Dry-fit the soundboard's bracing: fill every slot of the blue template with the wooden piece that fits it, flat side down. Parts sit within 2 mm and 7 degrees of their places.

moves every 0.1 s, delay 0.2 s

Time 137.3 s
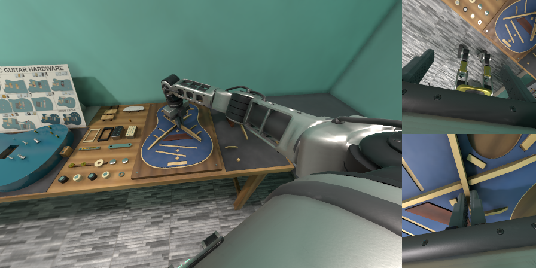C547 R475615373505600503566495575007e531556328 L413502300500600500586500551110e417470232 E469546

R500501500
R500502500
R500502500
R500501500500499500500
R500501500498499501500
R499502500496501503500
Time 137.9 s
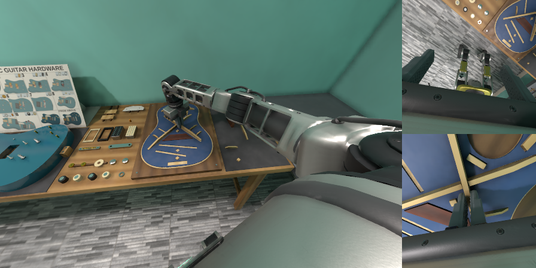C547 R475616373505600503566495575007e530556328 L413502300500600500586500551110e417470232 E469546

R499502500497501504500
R500503500499501503500
R500502500500500502500
R500501500
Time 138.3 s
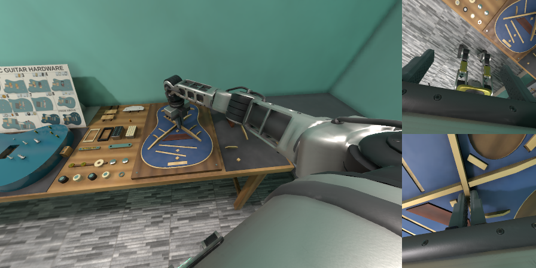C547 R475617373500600499567500574007e531557328 L413502300500600500586500551110e417470232 E469546

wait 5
R501502500
hold
hold
R500500500
hold
hold
hold
R500500500500500500513
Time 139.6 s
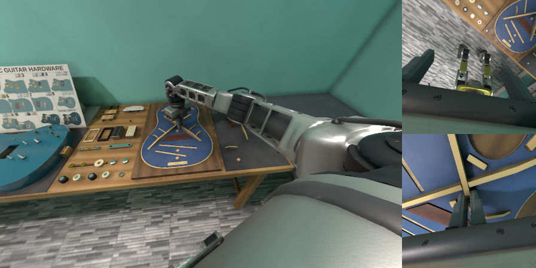C547 R475617373500600499567501574007e532557328 L413502300500600500586500551110e417470232 E469546

hold
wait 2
R500495501
R502484501500501500500
R510475503500503500500
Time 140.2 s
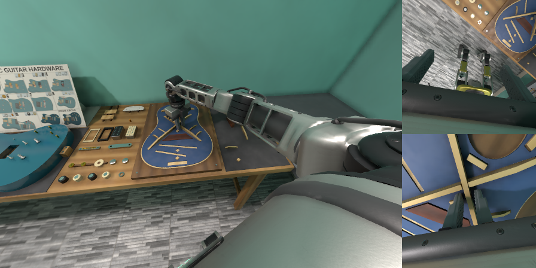C547 R475617373500600499567501575020e532557328 L413502300500600500586500551110e417470232 E469546

R526474506500507500500
R540478509500511500500
R548485511500513500500
R551491511500513500500
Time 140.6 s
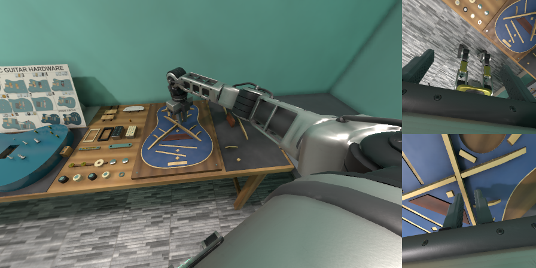C547 R483607375500600499572501570020e542554331 L413502300500600500586500551110e417470232 E469546

R551495512500513500500
R551498512500513500500
R551500511500514500500
R552502511500514499500
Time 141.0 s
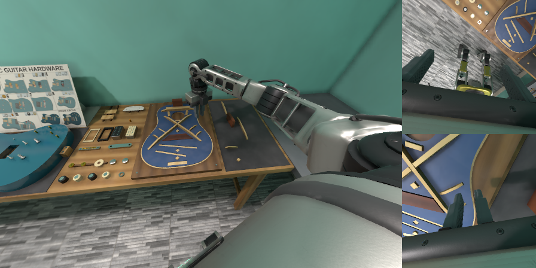C547 R504603380499600500584501554020e559553330 L413502300500600500586500551110e417470232 E469546

R551504512500513499500
R549507511500513500500
R544509510500512500500
R536510508500509500500
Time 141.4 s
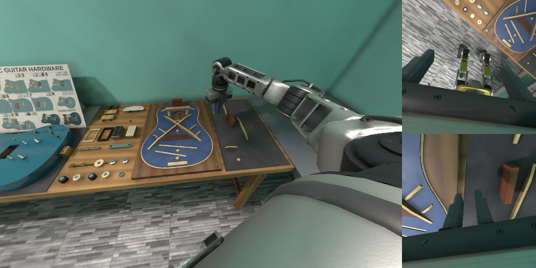C547 R529605385500600500594500534020e572552327 L413502300500600500586500551110e417470232 E469546

R525511506500506500500
R515510503500504499500
R506506501
hold
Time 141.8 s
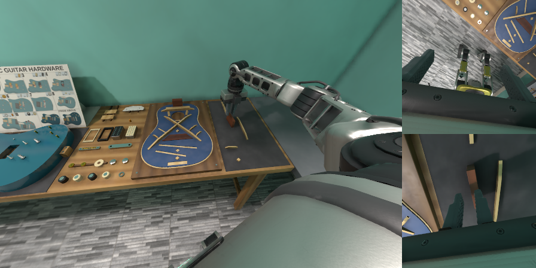C547 R540609388500600500597500524020e576552325 L413502300500600500586500551110e417470232 E469546

R500500500500500500500
hold
R500501500500500500505
R500504500
R500509500
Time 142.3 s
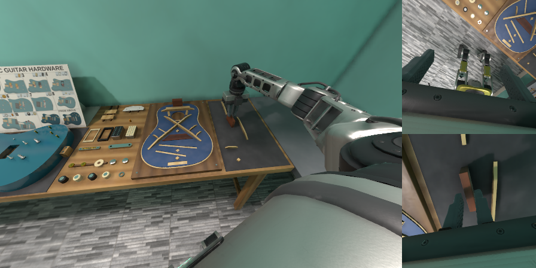C547 R541610388500600500597500524025e577552325 L413502300500600500586500551110e417470232 E469546

R500515500
R500517500
R500514500
R499508500
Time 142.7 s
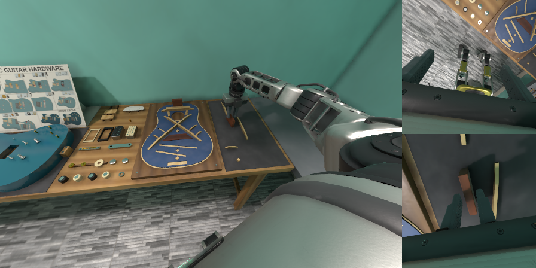C547 R541614388500600500597500524025e576554325 L413502300500600500586500551110e417470232 E469546

R500504500
hold
hold
hold
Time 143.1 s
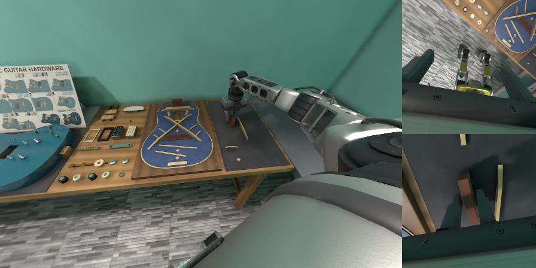C547 R541618388500600500597500524025e575555325 L413502300500600500586500551110e417470232 E469546

hold
hold
R500499500
hold
R500499500
hold
hold
R500500500500500500475
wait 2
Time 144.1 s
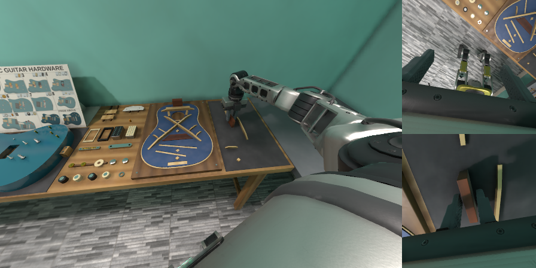C547 R541617388500600500597500524025e575555325 L413502300500600500586500551110e417470232 E469546

hold
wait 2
R500499499
R495492495500497500500
R489482489500493500500
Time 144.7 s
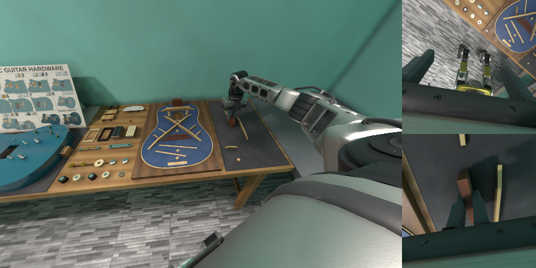C547 R541617388500600500597500524013e575555325 L413502300500600500586500551110e417470232 E469546

R482478481501488500500
R476481474501484500500
R472487470500482500500
R472490470500482500500
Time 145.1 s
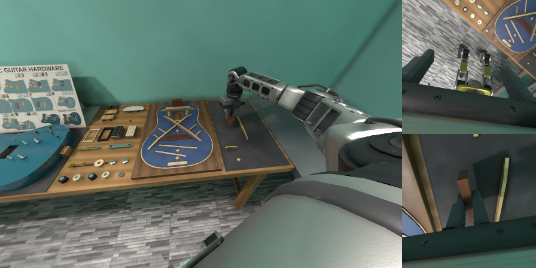C547 R535610382500600502593499536013e579553324 L413502300500600500586500551110e417470232 E469546

R472493471501482499500
R472494471501482499500
R471495470500482499500
R472495470500482500500
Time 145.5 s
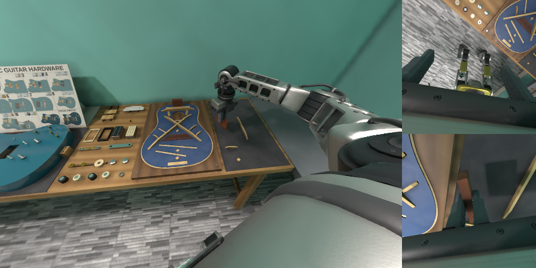C547 R523606369501600503580497559013e579553323 L413502300500600500586500551110e417470232 E469546

R472497471501481500500
R472498471501481499500
R472498471501482499500
R472498471501482499500
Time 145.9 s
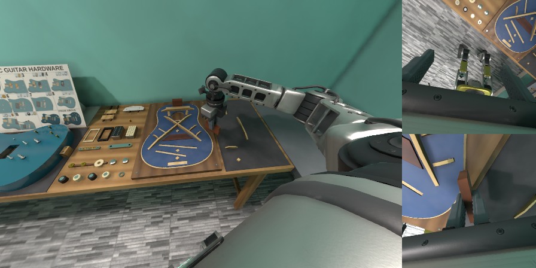C547 R511605357501600505561496579013e575555325 L413502300500600500586500551110e417470232 E469546

R472500470501482499500
R472500471500482499500
R472501471500482498500
R471502471501482498500
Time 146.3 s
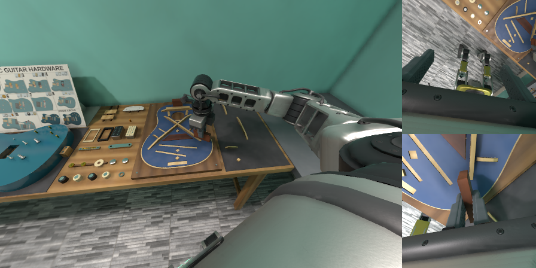C547 R499604344501600506538494592013e568557327 L413502300500600500586500551110e417470232 E469546

R472504470501482499500
R472504470500482499500
R474506473500483499500
R476508476501485499500
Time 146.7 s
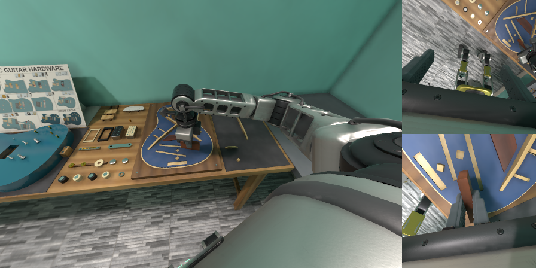C547 R487605331501600508512492599013e556560328 L413502300500600500586500551110e417470232 E469546

R483511481501489499500
R489511488500493499500
R495508494500496500500
hold
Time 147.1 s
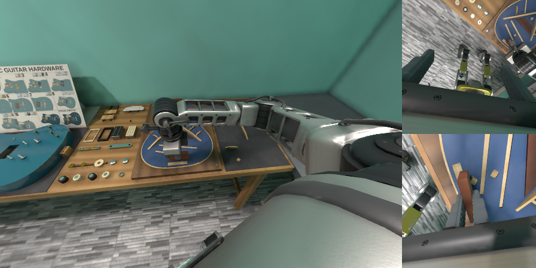C547 R478609322502600509492491599013e547563327 L413502300500600500586500551110e417470232 E469546

hold
hold
R500502500
R500504500
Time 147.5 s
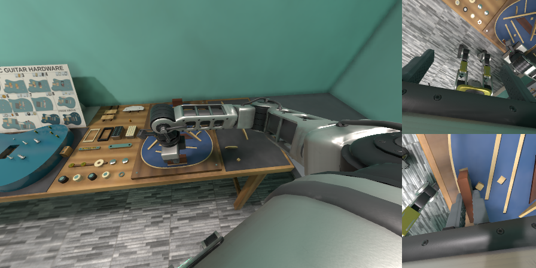C547 R477610321501600509489491599013e547563327 L413502300500600500586500551110e417470232 E469546

R499504499499500500500
R498502499498500500500
R498502500495500501500
R500502501492500502500
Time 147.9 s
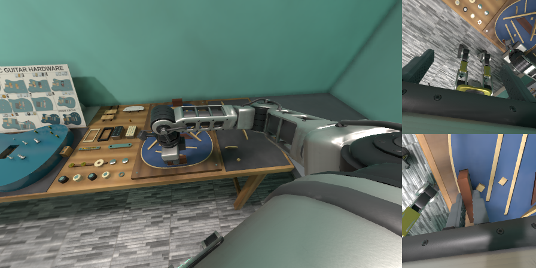C547 R477612321501600508489492599013e547564327 L413502300500600500586500551110e417470232 E469546

R500502501494500502500
hold
hold
R500500500500500500510
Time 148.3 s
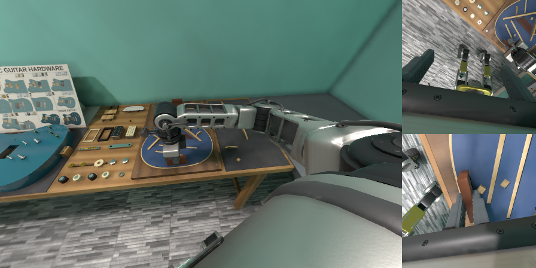C547 R477612322499600500490500599013e549564327 L413502300500600500586500551110e417470232 E469546

hold
hold
hold
R500498500
R502486500500501500500
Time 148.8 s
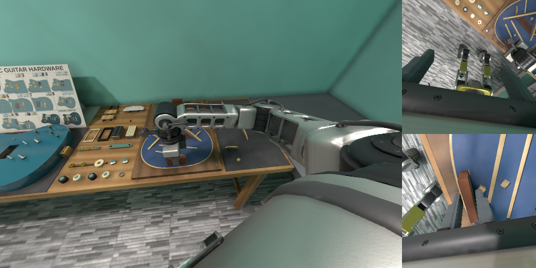C547 R477612321499600500489500599023e549564327 L413502300500600500586500551110e417470232 E469546

R505472501500502500500
R518468502500508500500
R533471504500514500500e530482505
R542481505500518499500e540482502
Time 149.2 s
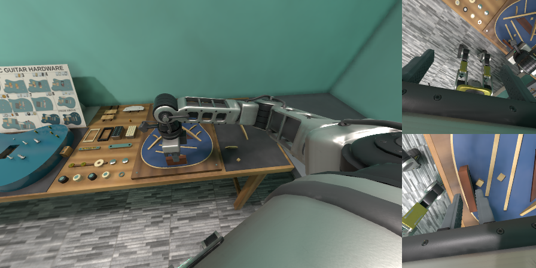C547 R480603322499600500495500600023e551561328 L413502300500600500586500551110e417470232 E469546

R543490505499519500500
R543498504499519500500
R544502504500519499500
R544505504500519499500
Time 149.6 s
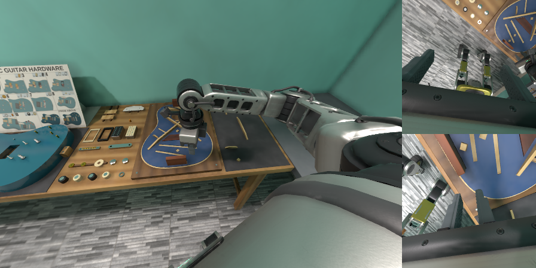C547 R500598324499600500525500597023e570555327 L413502300500600500586500551110e417470232 E469546

R544508505500519500500
R544511505499519500500
R543513505499519500500
R543517505500519500500
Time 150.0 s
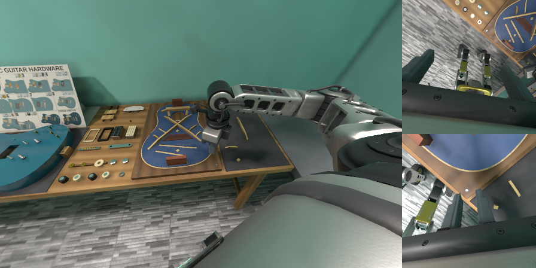C547 R519602326499600500551501586023e589550319 L413502300500600500586500551110e417470232 E469546

R543521504500519499500
R539526504500517499500
R532528504500514500500
R521526503500509500500
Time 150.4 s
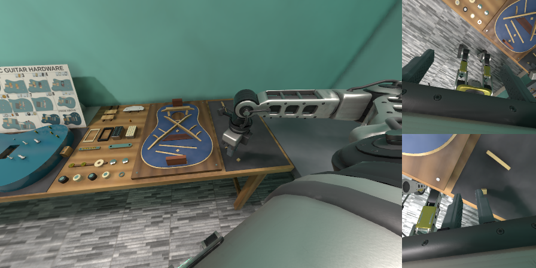C547 R534610327500600500570500571023e603541308 L413502300500600500586500551110e417470232 E469546

R511521501500505500500
R504512500
hold
hold
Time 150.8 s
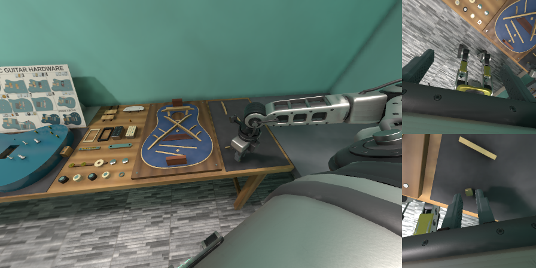C547 R541619328500600500576500564023e605539306 L413502300500600500586500551110e417470231 E469546

hold
R500504500500498500500
R500507500500496500500
R500508500
R499507500
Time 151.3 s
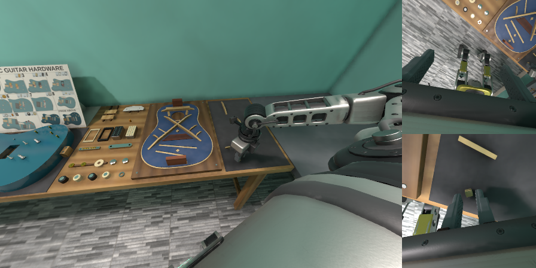C547 R541620328500600500575500566023e605540306 L413502300500600500586500551110e417470232 E469546

hold
hold
hold
R500500500500500500477
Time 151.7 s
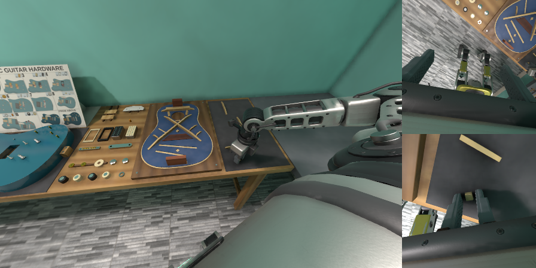C547 R540622328500600500574500567023e604541306 L413502300500600500586500551110e417470232 E469546

hold
hold
hold
R496494501
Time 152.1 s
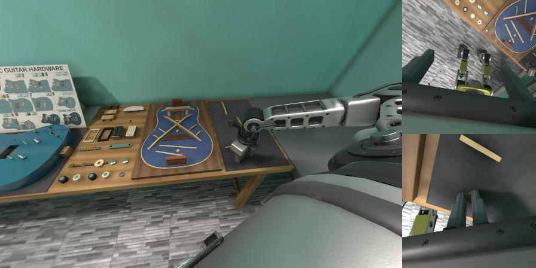C547 R540622328500600500574500567011e604541306 L413502300500600500586500551110e417470232 E469546

R490484502500499499500
R478479503500498498500
R465480505500498497500
R455483507500497497500
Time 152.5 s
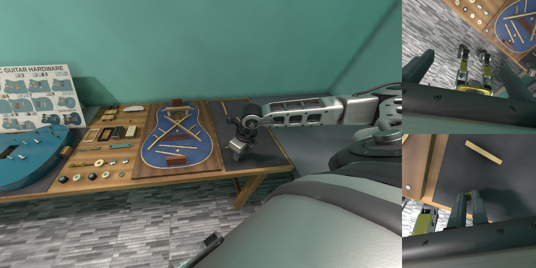C547 R536617329501600500573499568011e602543309 L413502300500600500586500551110e417470232 E469546

R451488507500497497500
R450492507500497496500
R450495507501497496500
R450497508501496497500
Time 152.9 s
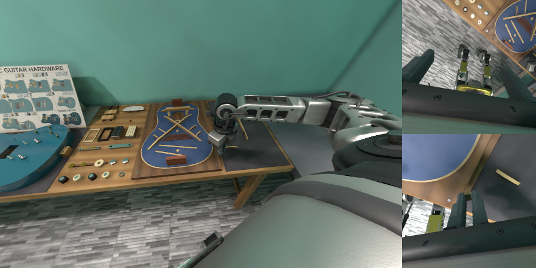C547 R516611332506600500570496571011e584556320 L413502300500600500586500551110e417470232 E469546

R450499508500496497500
R450501507500497497500
R450503507500497497500
R454505506500497497500e450494508
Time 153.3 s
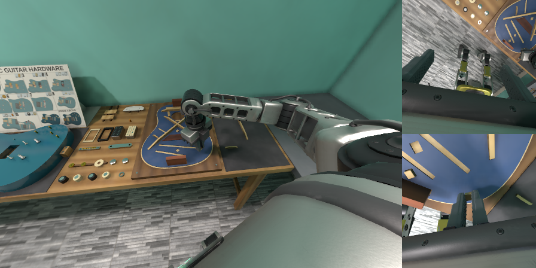C547 R495610335511599500566492575011e560562327 L413502300500600500586500551110e417470231 E469546

R461506505500497498500e458491505
R472508505500498499500e469496501
R482510503500499499500
R490509501
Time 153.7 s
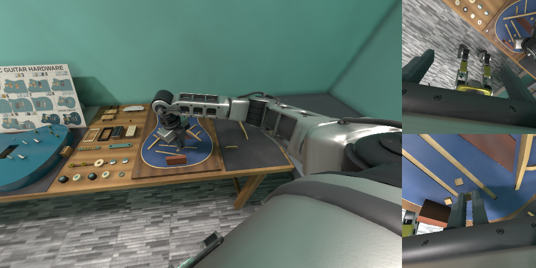C547 R477613338516599500563490577011e541560329 L413502300500600500586500551110e417470232 E469546

hold
R500501500
hold
R500500500
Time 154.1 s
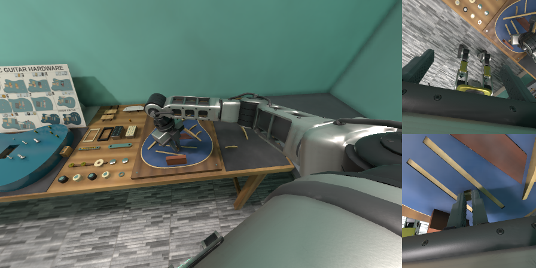C547 R475615338516599500562490577011e538560328 L413502300500600500586500551110e417470232 E469546

R500501500
R500504500
R499504500
R498503500499500501500
R498502500499500506500
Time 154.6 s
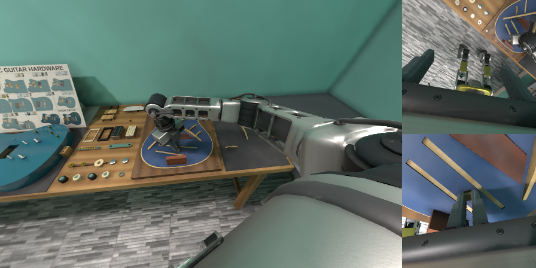C547 R475616338516599500563490577011e538561328 L413502300500600500586500551110e417470232 E469546

R500502500500500513500
R500502500501500514500
R500501500500500508500
hold
